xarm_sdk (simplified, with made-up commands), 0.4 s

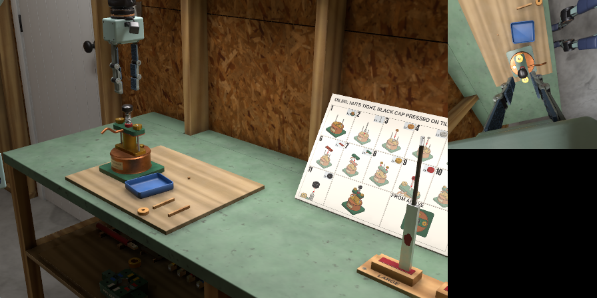R 555 98 279, -1 1 -100, -100 0 1, 43. Base. Camera -305 -1131 650, 66 66 -36, 70 -71 0
arm.set_servo_cartesian([555.1, 98.0, 279.3, 179.5, 0.4, -90.1])
arm.set_gripper_position(262)
base.move(0.0, 0.0, 0.0)

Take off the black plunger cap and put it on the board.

arm.set_servo_cartesian([555.3, 101.8, 252.5, 179.5, 0.4, -90.2])
base.move(0.0, 0.1, 0.0)
